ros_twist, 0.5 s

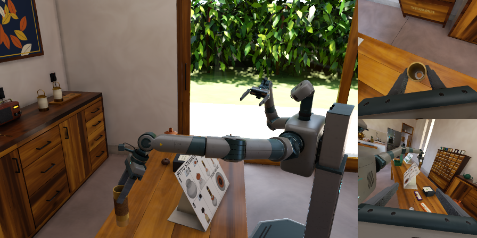R 433 -166 376, 5 96 -26, 99 -2 12, 128. L 530 943 218, 28 43 -86, 84 -55 0, 56. Base. Camera -234 1566 890, 56 -76 -34, -81 -59 -1

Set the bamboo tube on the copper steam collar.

right_twist: {linear: {x: 0.000, y: 0.000, z: 0.000}, angular: {x: 0.00, y: 0.00, z: 0.00}}
right_gripper: {position: 0.128}
left_twist: {linear: {x: 0.000, y: 0.001, z: 0.060}, angular: {x: 0.00, y: 0.00, z: 0.00}}
left_gripper: {position: 0.046}
cmd_vel: {linear: {x: 0.000, y: 0.000}, angular: {z: 0.000}}
